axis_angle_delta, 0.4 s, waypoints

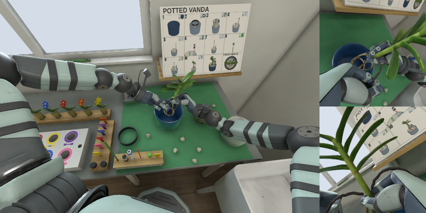R 525 69 999, -26 97 1, 96 26 3, 0, tips 15 30 105, 15 37 104, 5 38 53, -8 36 47. L 449 73 1025, -36 -90 -27, -68 5 74, 0, tips 12 -39 102, 19 -39 104, 5 -40 102, -8 -34 49. Base. Head 15 51. Camera 129 20 1445, 60 16 -78, 25 -97 0

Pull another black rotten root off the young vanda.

right position: 0.6 -0.5 -0.4; rotation: -0.57 -0.21 -0.80 0.7; thumb: 0.1 2.6 -1.1; index: 0.3 -1.7 -0.9; middle: 0.0 0.0 0.0; ring: 0.0 0.0 0.0
left position: -1.3 0.2 0.8; rotation: -0.16 -0.39 -0.91 0.2; thumb: 1.0 -4.1 -3.9; index: -0.8 2.3 -1.7; middle: -0.2 2.0 -1.5; ring: 0.0 -0.1 -0.1
base: 0.0 0.0 0.0
